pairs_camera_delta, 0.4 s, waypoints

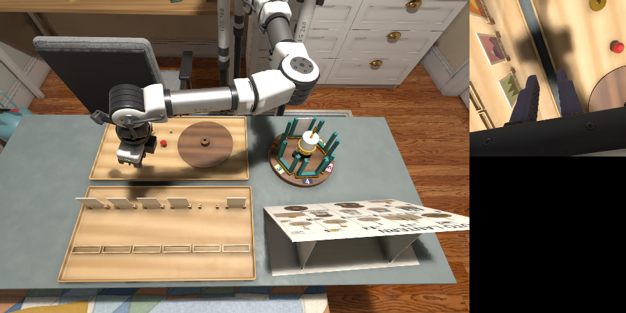R -258 7 632, -25 46 85, 10 -86 50, 23. Base. Camera 1509, 2 -51 -86

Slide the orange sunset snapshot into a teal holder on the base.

position x=-113 y=+60 z=-37 rotation rx=-0.2 ry=-2.9 rz=-4.7 | base forward=+0 left=+0 turn_left=+0.0
